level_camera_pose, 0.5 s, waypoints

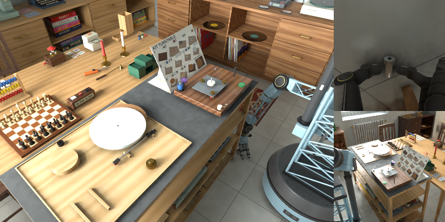R 631 1695 1355, -8 99 -8, 30 -5 -95, 32, tips 0 -28 158, 30 124 157, 0 26 160, -30 121 160. Base. Camera 1709, -1 67 74, 100 1 0
R658924589492599492530495405032t500500500i500500500m500500500r500500500 B500500500

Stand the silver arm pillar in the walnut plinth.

R658927589492599492530495405032t500500501r500504496
